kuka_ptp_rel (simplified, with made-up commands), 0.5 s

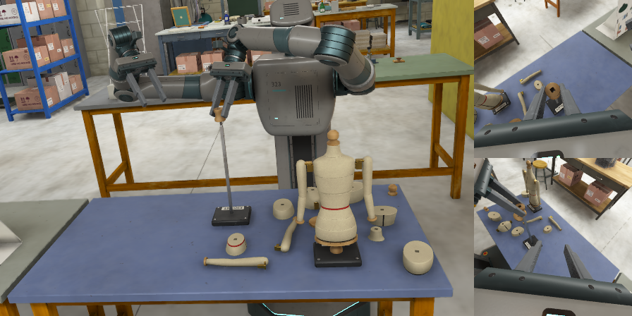R joints 89 87 -45 116 -59 87 -10, 453 -406 431, 43 51 -74, 77 -64 0, 59. L joints 114 -5 -75 113 -99 96 96, 449 -193 379, 54 -22 -81, -38 -92 0, 34. Torso joints 590. Base. Camera 1790 232 759, -90 -26 -36, -23 97 -10

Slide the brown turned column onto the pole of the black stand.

R: PTP_REL {A1 -0.03, A2 0.01, A3 -0.02, A4 -0.05, A5 0.00, A6 -0.01, A7 -0.07}
L: PTP_REL {A1 -4.09, A2 -0.55, A3 -4.80, A4 3.82, A5 -5.20, A6 -1.50, A7 3.93}
L: GRIP(22.8)
